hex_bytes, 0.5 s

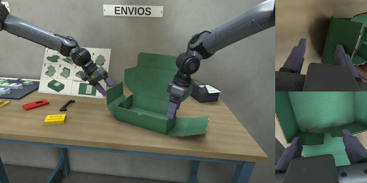R 161 351 647, -14 99 5, 44 1 90, 82. L -134 339 813, 60 80 -1, 75 -57 -35, 58. Base. Camera 435, 1 38 92, 100 -3 0

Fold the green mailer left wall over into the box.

8008008008008008001C678EB929DD75B7FA7D361F800800800
